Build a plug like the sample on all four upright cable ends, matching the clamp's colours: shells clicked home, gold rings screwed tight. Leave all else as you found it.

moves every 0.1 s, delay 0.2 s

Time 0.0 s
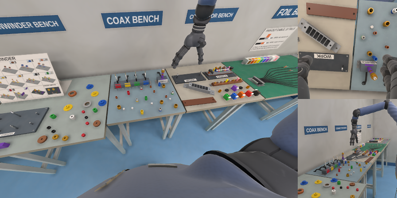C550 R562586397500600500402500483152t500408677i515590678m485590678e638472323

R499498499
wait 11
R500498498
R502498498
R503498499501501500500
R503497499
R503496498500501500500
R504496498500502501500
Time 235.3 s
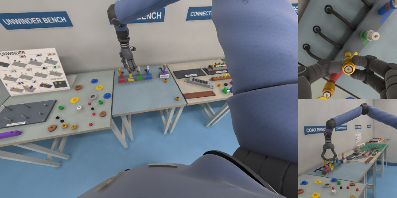C550 R460615421500600500560500420014t500480658i515517660m485517660e551491369

R498498497500552499500e503519508
R498498497500551500500
R498498497500552500500e504518507
R498498497500552500500
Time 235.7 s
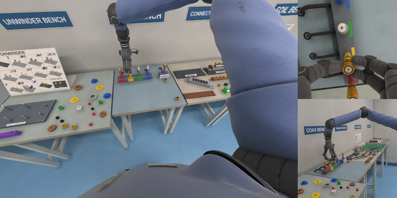C550 R460615421500600500488500401014t500480658i515516660m485516660e554499373

R498498497500552499500
R498498497500552499500e501517506
R498498497500551500500
R497498497501552500500
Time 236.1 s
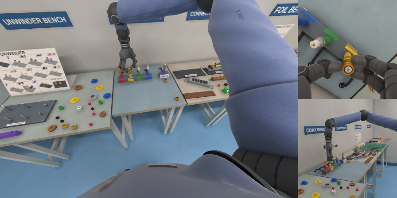C550 R460616421500600500423500436014t500480658i515516660m485516660e557506375

R497498497500552500500e500514504
R497498497500552499500
R497498497500550499500
R497498497500548500500e498503501
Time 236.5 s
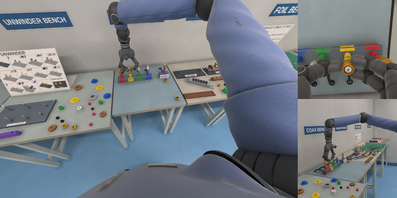C550 R460616421500600500400500505014t500479658i515516660m485516660e558512377

R497498498501546500500t500507496m500496498e498497499
R497498497501548500500
R497498498500548500500e499511503
R497498498500533500500
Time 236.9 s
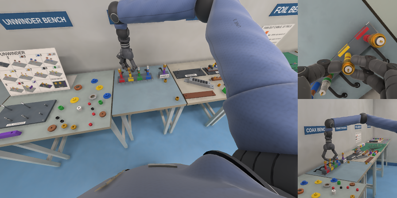C550 R460616420500600500427500569014t500480658i515516660m485516660e558513378

hold
hold
hold
R499499499500500500500
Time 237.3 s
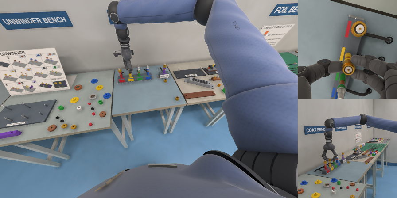C550 R460616420500600500467500594014t500480658i515516660m485517660e559516378

hold
hold
hold
R499499499500500500500
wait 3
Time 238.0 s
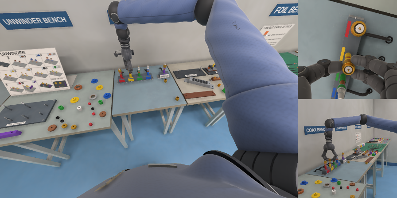C550 R460616420500600500467500594014t500480658i515516660m485517660e559516379

R498498498t500505498i500497499m500497499e496499500
R497498498t500502499i500499499m500499499e494495499
Rt500499500i500501500m500501500e494494499
Rt500498500i500502500m500502500
R498497499t500497500i500503500m500503500e496496499
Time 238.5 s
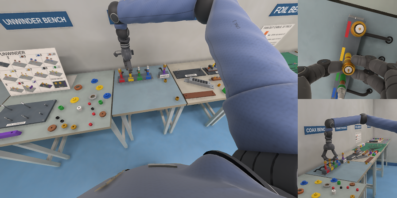C550 R460616420500600500467500594015t500480658i515516660m485517660e559514378

R498496499500498500500t500496500i500504500m500504500e496493498
R499494498500492500500t500495500i500506500m500506500e498499500
R500495498500483500500t500497501m500504500
R501498499500469500500t500499501
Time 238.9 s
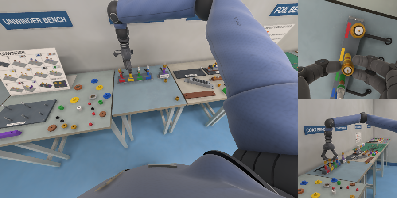C550 R460615420500600500465500594022t500476658i515520660m485521660e558512377

R500499500500456500500
R500499499501450500500t500501500e495487496
R500498499501449500500
R499497499500450500500
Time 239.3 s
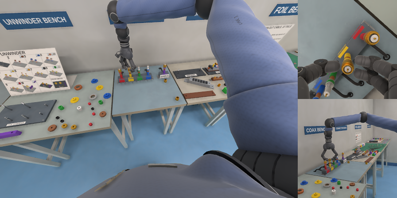C550 R460615420500600500425500566028t500474659i515524660m485524660e558510377

R499499500500450500500
R499499500500449500500e493486495
R500499500500449500500
R499498499500449500500
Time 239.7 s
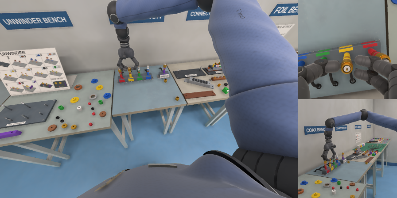C550 R460614421500600500400500498027t500474659i515524660m485524660e556504375

R499498499500448500500e491486494
R499499499500448500500
R499498499500446500500e490483492
R499499499500446500500
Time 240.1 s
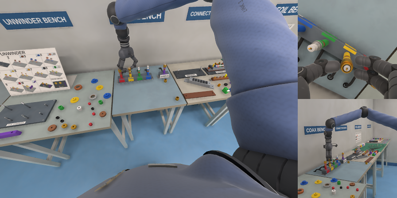C550 R460614421500600500427500431027t500474659i515524660m485524660e554497372

R499498500500447500500e489484492
R499499499500447500500
R498498499500447501500e487482490
R498499498500447501500
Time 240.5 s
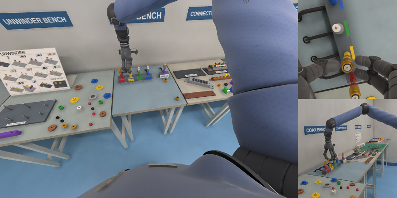C550 R460614421501600500497500400027t500474659i515524660m485524660e550490369

R499498498500446500500
R499499498500444500500
R499499498500444501500e484484489
R499499498500445501500
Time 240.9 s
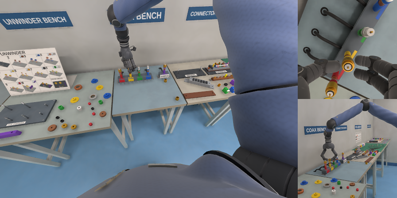C550 R459614421501600500568499427027t500474659i515524660m485524660e544481364

R500499498500444500500
R500500498500444500500
R499501498500445501500e480487487
R499501497500446501500
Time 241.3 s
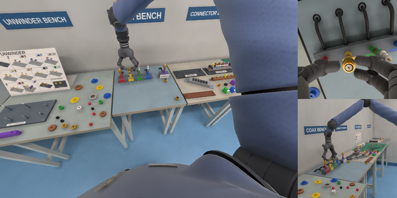C550 R459615421501600500600499499027t500475659i515524660m485524660e538473358

R499500498500449500500e486494493
R500499499500450500500e494500500
R501500499500460500500e499504503
R500500499500479500500
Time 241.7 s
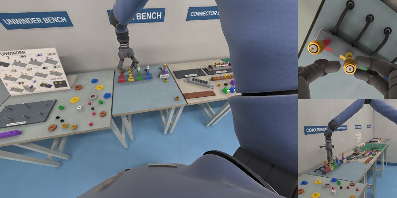C550 R459615421500600500573500569027t500475659i515524660m485524660e531468353

hold
hold
hold
hold
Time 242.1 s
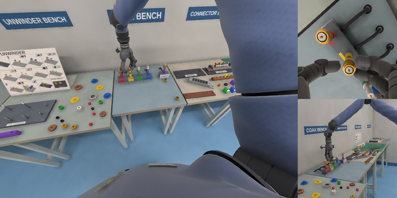C550 R460615421500600500551500586027t500475659i515524660m485524660e530468353

Rt500503500i500496500m500496500e503506505
Rt500505500i500495500m500495500
Ri500495500m500495500
Rt500503500i500495500m500495500e502506505
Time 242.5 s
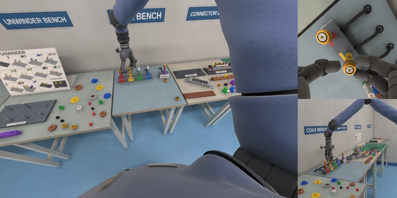C550 R460615420500600500551500586024t500476659i515522660m485523660e531468353

R499499498500502500500t500503500i500495500m500494500
R499499499500506500500t500503500i500500499m500500499e509511510
R499499499500516500500t500500498i500498498m500498498e514516514
R499499499500529500500t500503497i500496497m500496497
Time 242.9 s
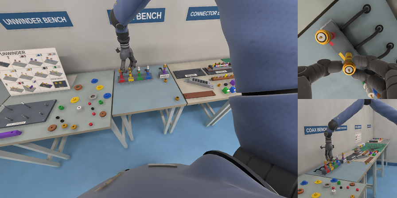C550 R460615421500600500553500585016t500480659i515518661m485518661e533469354

R499499499500541499500t500505496i500493497m500493497
R498498499501550499500i500494498
R498498499501554499500t500506498i500494498m500494498
R499498499500554500500
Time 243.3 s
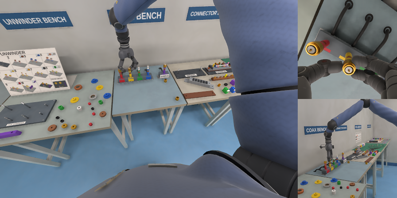C550 R459616421500600500586500552014t500481658i515517659m485518660e539475359

R499498498500554500500
R499498498500555499500
R499498498500554499500t500506497e508521512
R499498498501554499500
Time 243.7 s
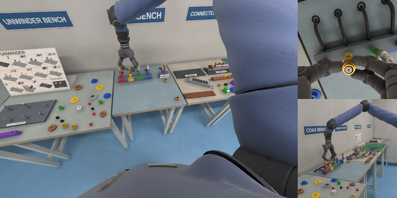C550 R459616421500600500597500476014t500481658i515517660m485517660e546483365

R499498498501554499500
R499498498500554500500
R499498497500553500500e506520509
R499498497500552499500
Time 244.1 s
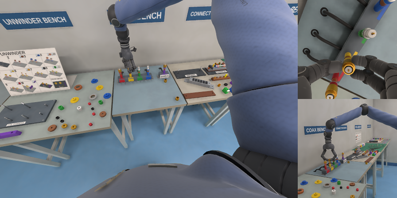C550 R460616421500600500552500414014t500480658i515517660m485516660e550492369

R498498497501552499500
R498498497501552500500
R498498497500552500500e504518507
R498498497500552500500
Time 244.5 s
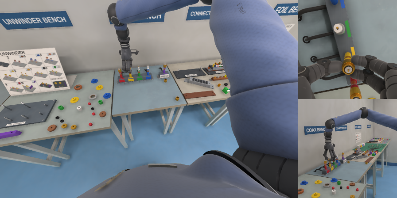C550 R460616421500600500479500402014t500480659i515516660m485516660e554499373

R498498497500552499500
R498498497500552499500e501517506
R497498497500552500500
R497498497501551500500
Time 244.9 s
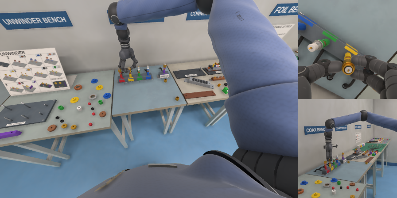C550 R460616421500600500418500443014t500480659i515516660m485516660e557506375

R497498497500551500500e500515504
R497498497500552500500
R497498497500551499500
R497498497500548499500e495502501
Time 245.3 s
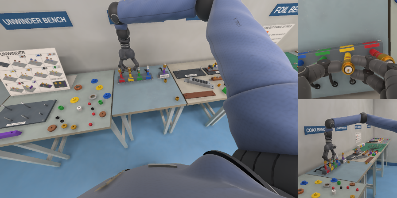C550 R460616421500600500401500514014t500480659i515516660m485516660e558512377

R496498497500546500500e496495499
R496497497501548500500e497502501
R497498498501548500500e499511503
R497498498500533500500
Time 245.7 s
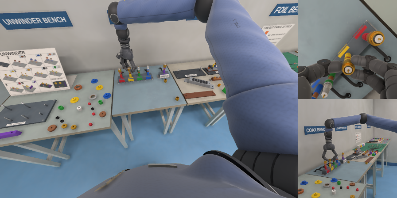C550 R460616420500600500433500574014t500480658i515516660m485516660e558513378

R497498498500513500500
hold
hold
R499499499500500500500
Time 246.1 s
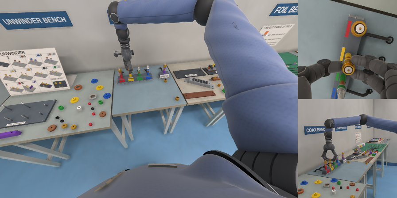C550 R460616420500600500467500594014t500480658i515516660m485516660e559516378

hold
hold
Rt500507496m500497499
R499499499500500500500
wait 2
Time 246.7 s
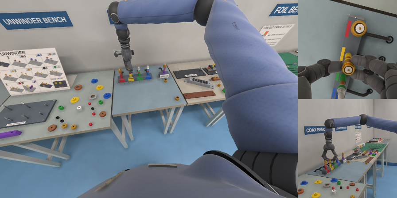C550 R460616420500600500467500594014t500480658i515516660m485516660e559516379

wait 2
R498498499t500503498i500497499m500498499e498497499
R497497498t500501500i500499500m500499500e495493498
Rt500499500i500502500m500502500
R497498498500499500500t500498500i500503500m500503500
R498497498t500496499i500504499m500504499e495497500
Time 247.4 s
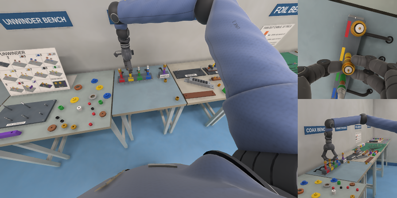C550 R460616420500600500467500594015t500479658i515516660m485517660e558514378

R499496499500498500500t500495500i500506500m500506500e497492498
R499495499501492500500t500497500m500506500e498499500
R500496499501483500500m500503500
R500498499500470500500
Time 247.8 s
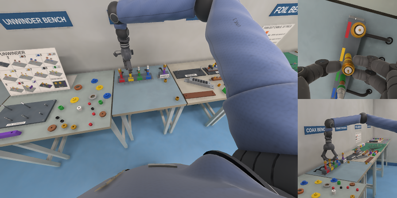C550 R460615420500600499466500594023t500475658i515521660m485521660e558512377

R500498499500458500500
R500498499500451500500e495489497
R500498499500448500500
R499498499500447500500
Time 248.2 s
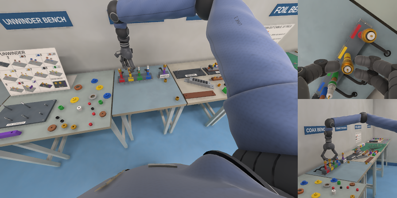C550 R460614420500600500432500573028t500474658i515524660m485524660e558510377

R499500499500448500500e493486495
R500499500500449500500
R499497500500448500500
R499498500500448500500e493487495
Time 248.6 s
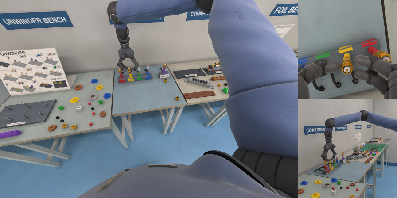C550 R460615420500600500400500507028t500474658i515524660m485524660e556504375

R499499500500449500500
R499499499500448500500e491485493
R499499499500448500500
R499498499500448500500e491484492
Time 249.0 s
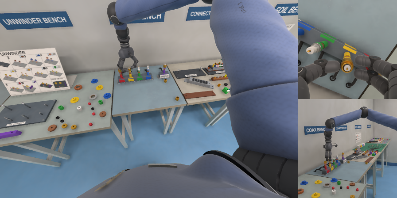C550 R460615421500600500422500437028t500474658i515524660m485524660e554498372

R499498499500448501500
R499499498500447501500e489483492
R499499499500446500500
R498498498500446500500
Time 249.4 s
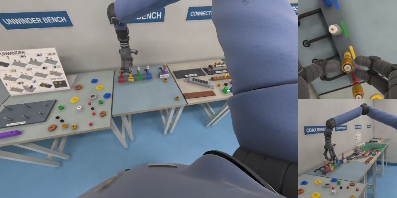C550 R460614421500600500487500401028t500474658i515524660m485524660e550490369

R498498498500446501500
R499499498500446501500e486484489
R500500499500445500500
R499500498500444500500
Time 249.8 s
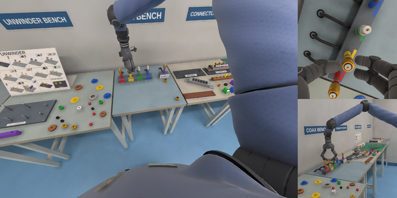C550 R459615421500600499560499420028t500474658i515524660m485524660e545482365

R499500498500443501500
R499500498500444501500e482484487
R500500498500445501500
R499501496500446500500t500499501
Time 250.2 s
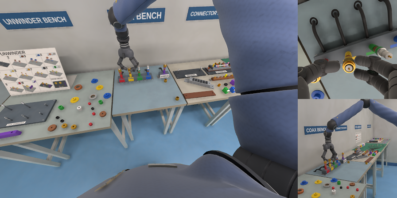C550 R459615421500600500599499489028t500474658i515524660m485524660e538474359

R499501497500453500500
R499499499500472500500e491499497
R500499499500490500500
hold
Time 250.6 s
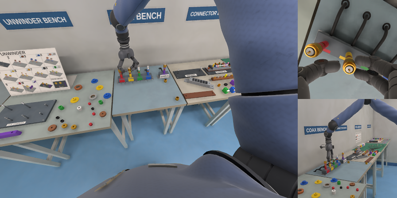C550 R459616420500600500580500560027t500474659i515524660m485524660e531468353

hold
hold
hold
R499498499
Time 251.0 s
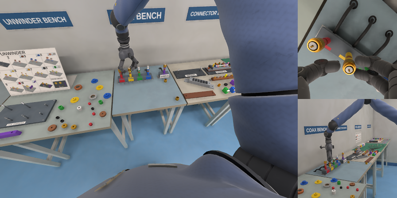C550 R460616420500600500574500567027t500474659i515524660m485524660e530468353

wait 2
Rt500501500i500499500m500499500
Rt500505500i500495500m500495500e503506505
Rt500505500
Rt500504500i500495500m500495500
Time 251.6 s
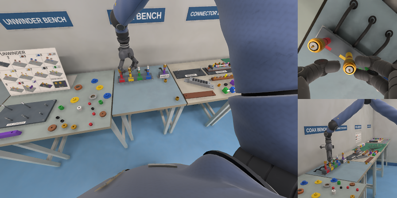C550 R459616420500600500574500567026t500475659i515523660m485524660e531468353

R499498499500501500500t500503500i500501500m500495500e502505504
R498498498501502500500t500503500i500501500m500495500e505508507
R498499498501505500500t500503500m500500499e508511510
R499499499500516500500t500504497i500493497m500495497e512516514
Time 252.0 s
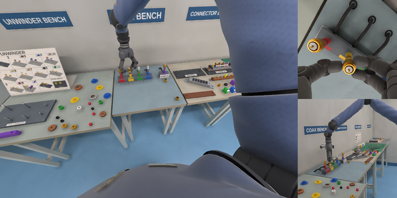C550 R460615421500600500575500566017t500480659i515521661m485519660e532469354

R499499499500529500500t500509494i500488495m500490495
R499499500500543499500t500512492i500486494m500487494
R499498499500551499500t500513492i500487494m500488494
R499498499500555500500
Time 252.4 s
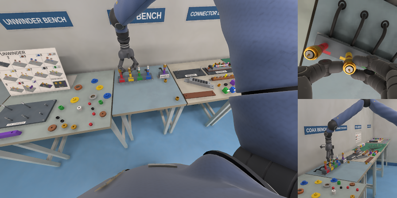C550 R459616421500600500591500541013t500482658i515519660m485517659e538473358

R499498499501556500500t500514492i500486494m500488494
R499497499501555499500
R499498498500553499500e508521512
R499498498500553500500
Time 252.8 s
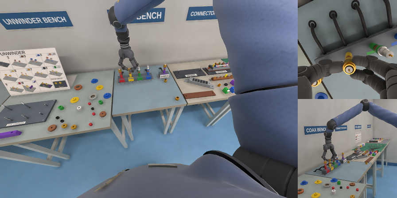C550 R459616421500600500593500463012t500482658i515518660m485516660e545482364

R500498497500553500500
R500498497500553500500e507521511
R499498497500554499500
R499497496500553499500
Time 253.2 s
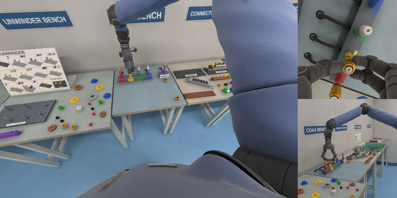C550 R460616421500600500541500409012t500482658i515517660m485515660e550490368

R499497496500553500500e506521509
R499497496500553500500e506519508
R499497496501552500500e504517507
R498497496501550499500
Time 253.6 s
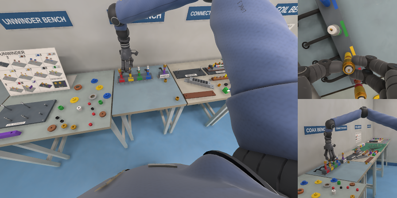C550 R460616421500600500465500406012t500481658i515517660m485514660e553497372

R498497495500550500500
R497497495500551500500
R497497495500552500500e502517506
R497497495500549500500e499512504
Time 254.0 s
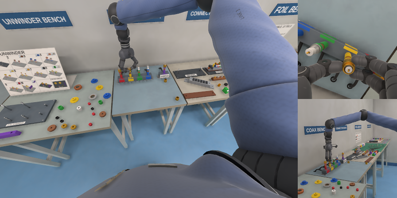C550 R461616421500600500411500454012t500481658i515517660m485514660e556504375

R496497495501539500500e496499500
R496497496501527499500e492486495
R496497496500520500500e489478493
R496497496500519500500e489478492
